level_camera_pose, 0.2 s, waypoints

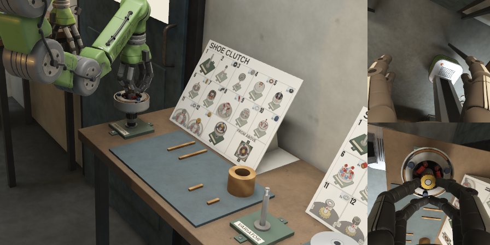R -115 614 1514, 2 100 1, 68 -2 73, 22, tips 19 -19 146, 18 18 146, -18 6 142, -18 -6 142. L -403 595 1815, 0 100 0, 82 0 -58, 126, tips 18 74 147, 18 -74 147, -18 -74 147, -18 74 147. Base. Camera 762, 2 43 90, 100 -5 0
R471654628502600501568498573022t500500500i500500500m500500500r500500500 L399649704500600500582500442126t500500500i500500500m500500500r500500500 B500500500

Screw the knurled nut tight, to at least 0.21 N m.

R470654627502600500590498544008t500501500i500498499
